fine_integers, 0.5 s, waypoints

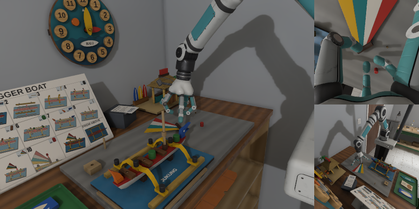R 618 -70 82, 9 17 -98, -51 -84 -19, 34, tips 0 -27 134, 113 -36 129, 14 19 132, -14 19 132, -113 -37 129. Base. Camera 119 589 432, 64 -69 -35, -75 -66 -6
61816,-6978,8245,-28437,7961,-686,3414,0,-2733,13390,11272,-3640,12919,1441,1937,13228,-1414,1908,13232,-11299,-3679,12902,0,0,0

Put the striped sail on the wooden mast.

61798,-7032,6646,-28161,8730,-770,2173,0,-2210,13025,11196,-3641,13001,1154,1603,13066,-1132,1644,13063,-11173,-3642,12983,-3,-1,0
